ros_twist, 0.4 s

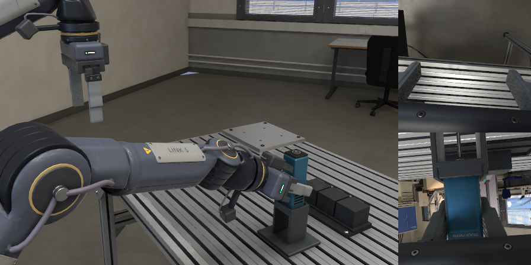R 790 -83 122, 91 0 -42, 0 100 0, 36. L 432 110 291, 0 0 -100, 0 100 0, 110. Camera 251 -601 494, 48 81 -34, 86 -51 0

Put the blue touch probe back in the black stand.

right_twist: {linear: {x: 0.000, y: 0.000, z: 0.000}, angular: {x: 0.00, y: 0.00, z: 0.00}}
right_gripper: {position: 0.055}
left_twist: {linear: {x: 0.000, y: 0.000, z: 0.000}, angular: {x: 0.00, y: 0.00, z: 0.00}}
left_gripper: {position: 0.110}
